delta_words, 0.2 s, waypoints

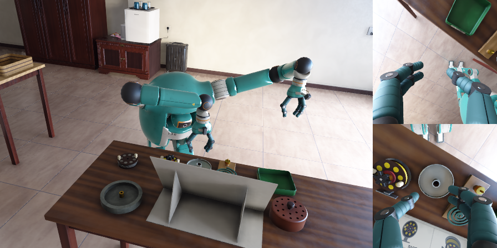R 102 704 1071, -1 100 0, 96 0 28, 58, tips 0 -41 146, 12 34 147, -12 34 147. L 529 552 1180, 0 100 0, -96 0 -29, 45, tips 0 32 145, 12 -30 147, -12 -30 147. Base. Camera 1633, 3 47 88, 100 -6 0

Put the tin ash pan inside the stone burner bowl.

R down 54 tipright 1 close 7t500506500i500498500m500498500 L near 1 tipaway 0 open 1t500500500i500499500m500499500 B500500500
